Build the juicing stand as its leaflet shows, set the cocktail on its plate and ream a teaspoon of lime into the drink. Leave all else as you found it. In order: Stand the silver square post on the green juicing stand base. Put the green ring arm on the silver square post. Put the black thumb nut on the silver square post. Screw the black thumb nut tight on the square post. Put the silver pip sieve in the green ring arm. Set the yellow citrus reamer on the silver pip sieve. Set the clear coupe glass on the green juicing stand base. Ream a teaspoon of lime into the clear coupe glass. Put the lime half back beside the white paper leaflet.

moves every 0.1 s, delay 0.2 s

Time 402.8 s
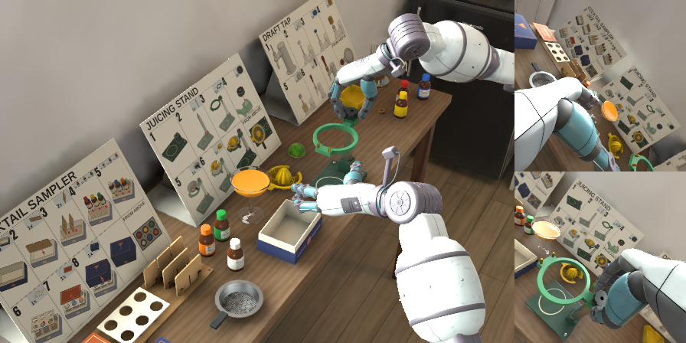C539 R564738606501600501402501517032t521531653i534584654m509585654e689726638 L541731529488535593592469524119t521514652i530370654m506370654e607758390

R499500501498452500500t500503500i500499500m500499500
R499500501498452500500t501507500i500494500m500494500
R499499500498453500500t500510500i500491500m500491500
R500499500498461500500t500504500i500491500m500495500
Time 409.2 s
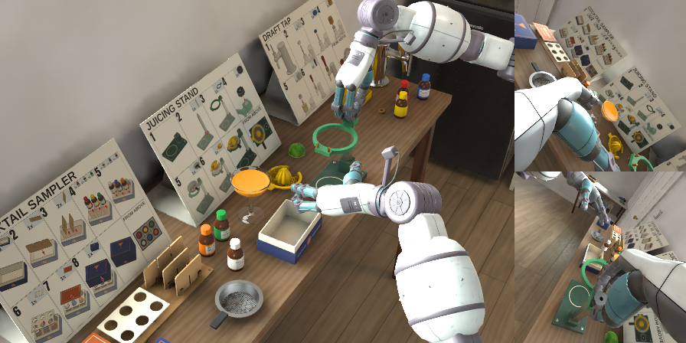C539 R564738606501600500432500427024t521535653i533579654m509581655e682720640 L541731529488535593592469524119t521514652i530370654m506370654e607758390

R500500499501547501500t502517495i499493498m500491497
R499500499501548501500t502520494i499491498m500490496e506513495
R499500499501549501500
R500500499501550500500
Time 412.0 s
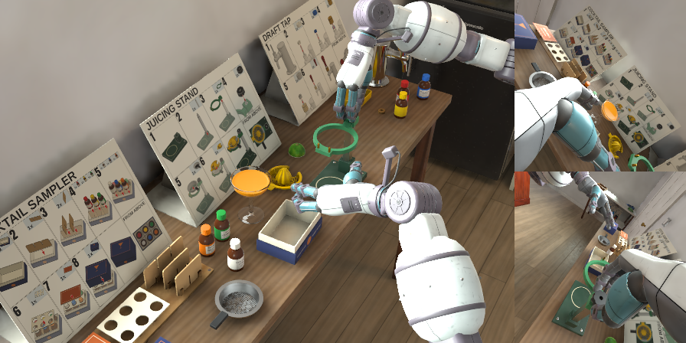C539 R564738606500600499443499418023t522536653i534579655m509579654e679720639 L541731529488535593592469524119t521513652i530370654m506370654e607758390

R501500500501530500500t501519495i498491497m499491497
R501500500501541500500t502518495i498492497m500492497
R500500499501546501500t502517495e523509500
R500500499501547501500
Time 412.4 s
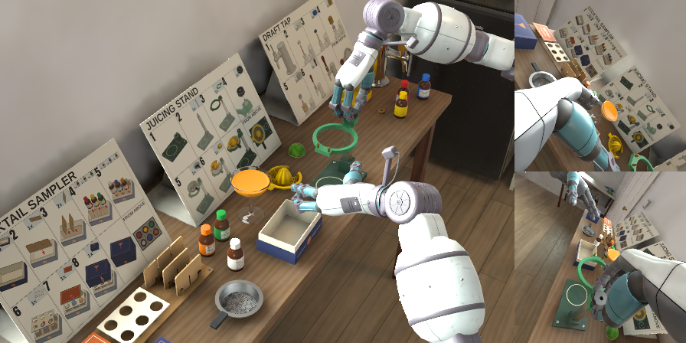C539 R564738606501600500420501440023t521536653i534579654m509579654e685720640 L541731529488535593592469524119t521513652i530370654m506370654e607758390

R500500499501548501500e505513494
R500500500501549501500t503518495
R500500499501550501500
R500500499502549500500t502516496i499493498m500493498
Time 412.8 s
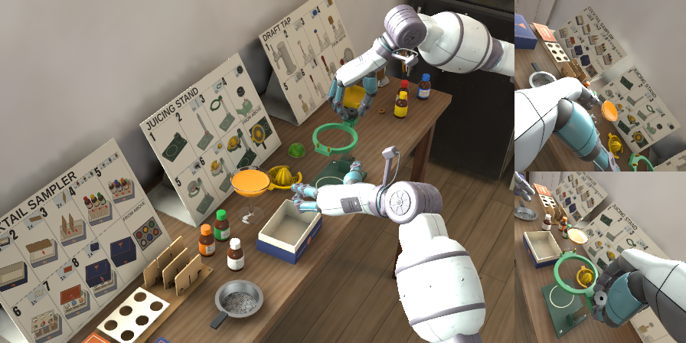C539 R564738606501600499400501504023t521536653i534579654m509579654e691724640 L541731529488535593592469524119t521514652i530370654m506370654e607758390

R499500499502541500500t501507498i499497499m500497499
R499500499502529499500t499500500i499500500m499500500
R500500499501510499500t500499500i500501500m500501500
R501500500501492499500
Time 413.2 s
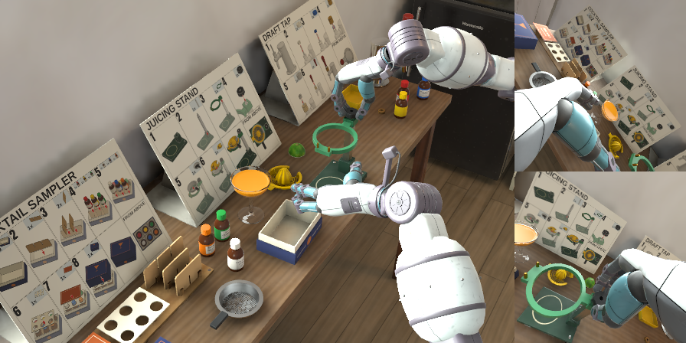C539 R564738606499600499422500563024t521535653i534580654m509580655e682731634 L541731529487535593592469524119t521513652i530370654m506370654e607758390

R501501501501473499500t501500500i500501500m501501500
R501501500500459499500t500498500i500502500m500502500
R501501500499452500500t500494500i500507500m500508500
R500500500498450500500t500493500i500507500m500508500
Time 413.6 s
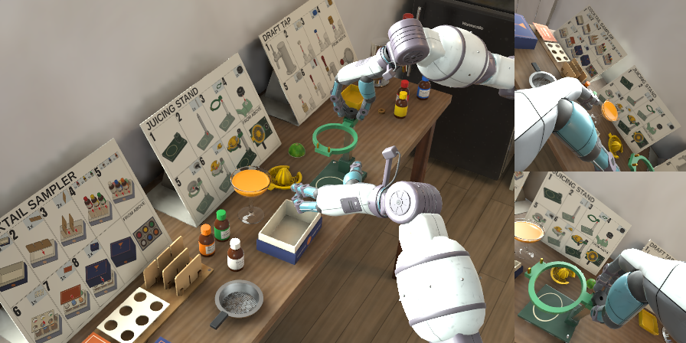C539 R564738606500600501411500546027t521534653i534581654m509581655e683730635 L541731529488535593592469524119t521513652i530370654m506370654e607758390

R500499501498451500500t500496500i500504500
R500499501498452500500t501502500m500499500
R500500501497452500500t501507500i500495500m500494500
R499500501497452500500i500492500m500490500
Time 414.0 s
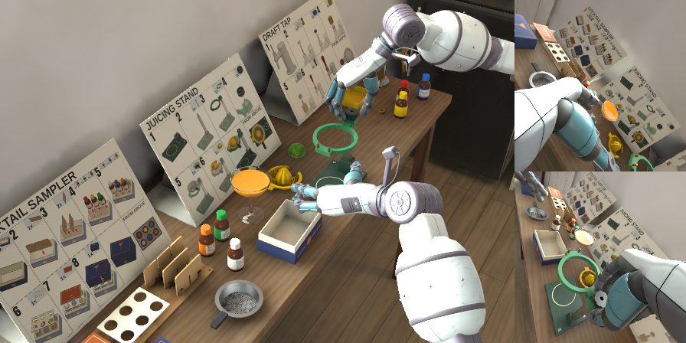C539 R564738606501600501403501477040t521528653i534588654m509589655e691723640 L541731529487535593592469524119t521513652i530370654m506370654e607758390

R499500500498459500500t500505500i500490500m500495500
R499499500499469500500t500504500i500496500m500495500
R500499500499486499500t499500500i500501500m500499500
R500500500499504499500t500510498i499497499m500495498
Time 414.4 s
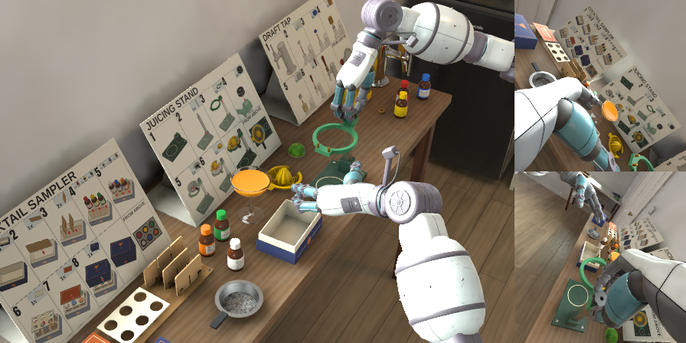C539 R564738606499600500438500422027t522533654i534580655m509581655e681721639 L541731529487535593592469524119t521513652i530370654m506370654e607758390

R501501499500523499500t501519495i498492498m500492497
R501501500501537500500t501516495i499493498m500493497
R501500500501545500500t502514496i499495498e526503504
R500500499501547501500t502515496i499494498m499493497e518512498
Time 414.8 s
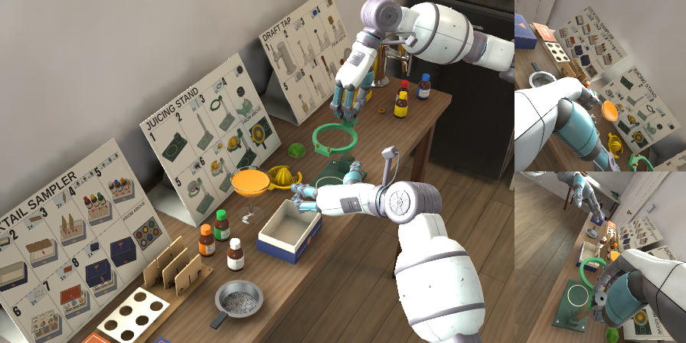C539 R564738606501600500420501441024t521535653i533580654m509580654e686721640 L541731529488535593592469524119t521513652i530370654m506370654e607758390

R499500499501548501500t503519495i499492498m499491497
R499500499501549501500t503522493i499491497m499490496
R500500499501550501500e486516488
R500500499502550500500t503523493i499490497m500488496
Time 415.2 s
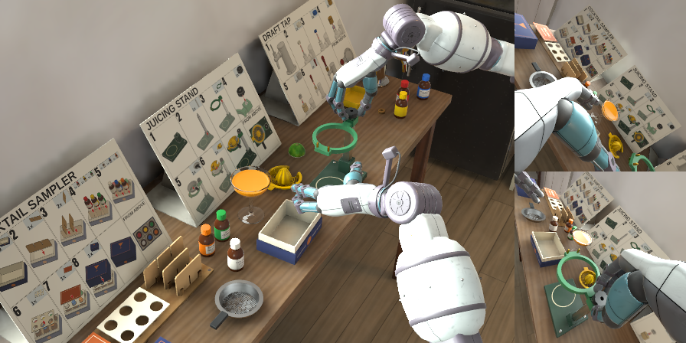C539 R564738606501600499400501497024t521535653i534579654m509580654e691724640 L541731529488535593592469524119t521513652i530370654m506370654e607758390

R500500499502545500500t501512497i499494499m500493498
R499499499502534500500t500501500i500499500m500499500
R500499500501518499500t500499500i499500500m499500500
R500500500501499499500i500501500m500501500
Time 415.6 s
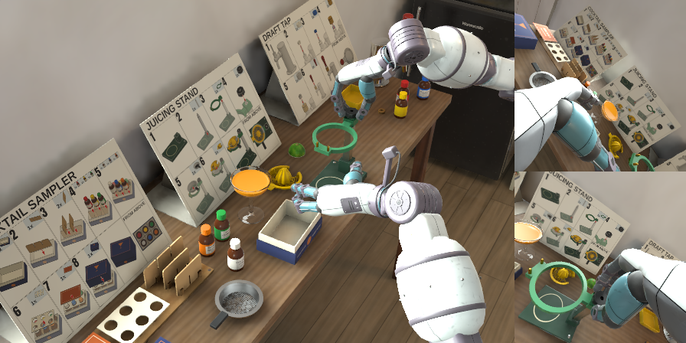C539 R564738606499600499420500560024t521535653i534580654m509580654e683731634 L541731529487535593592469524119t521514652i530370654m506370654e607758390

R501501501501481499500t501500500i500502500
R501501501500464499500m500501500
R501500500499454500500t500496500i500505500m500505500
R501500501499450500500t500495500i500506500m500507500
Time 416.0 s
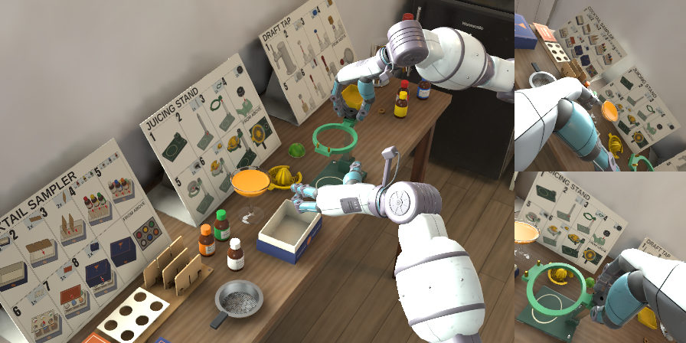C539 R564738606500600500415500552028t521533653i534582654m509581655e681731633 L541731529488535593592469524119t521513652i530370654m506370654e607758390

R500500501498450500500t500496500i500505500
R499499501498451500500
R499499501497452500500t500505500i500497500m500496500
R500499500497453500500t500506500i500493500m500492500
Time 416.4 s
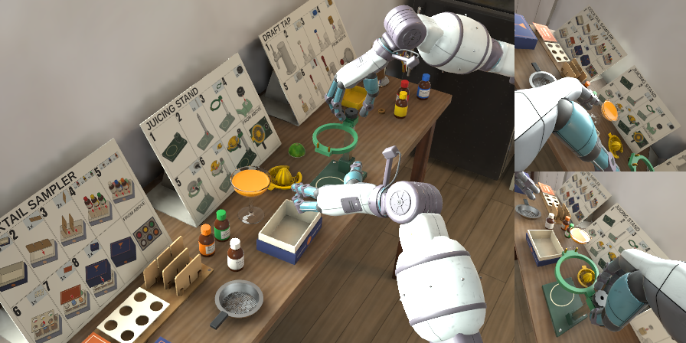C539 R564738606501600501401501483039t521529653i534587654m509588655e690724639 L541731529487535593592469524119t521513652i530370654m506370654e607758390

R500499500498456500500t500506500i500490500m500489500
R499499500499465500500t500505500i500496500m500495500
R499500500499478500500t500499500i500496500m500500499
R500500500499497500500t500506498i499499499m500497498
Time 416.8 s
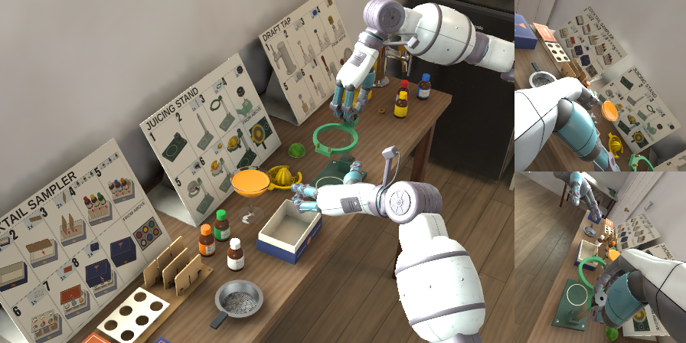C539 R564738606500600500431500427026t522533653i534580654m509580655e684722640 L541731529487535593592469524119t521514652i530370654m506370654e607758390

R501500500499515499500t500515496i499494498m500492497
R501500500500532499500t501521494i498492498m499489497
R501500500501542500500t502518495i499493498m499490497
R501500499501546501500t502519494i499493498m499489496
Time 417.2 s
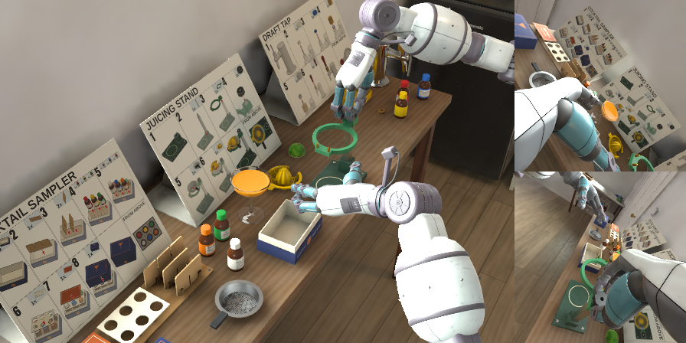C539 R564738606501600499429500430024t521535653i534578654m509580654e682722639 L541731529488535593592469524119t521514652i530370654m506370654e607758390

R500501500501548501500t503522494i499492498m500488496e515506500
R499501500501549501500
R500501499501549501500
R500501499501550500500t502521494
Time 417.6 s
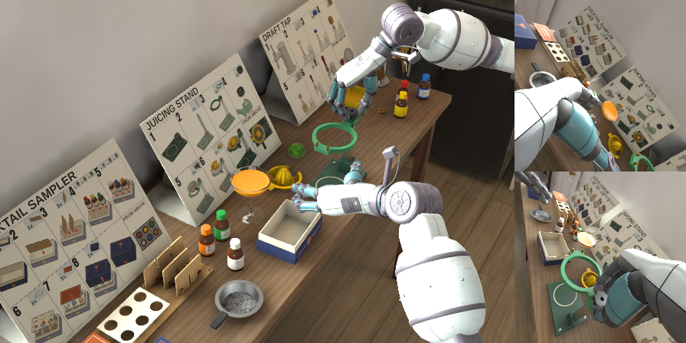C539 R564738606501600499400501499023t522535653i534578654m509580654e691723640 L541731529488535593592469524119t521513652i530370654m506370654e607758390

R500501499502548500500t501515496i499494498m499491497
R499500499502539500500t500505499i500498499m500497499
R499500499502526499500t500499500i500501500m500501500
R500500500501506499500
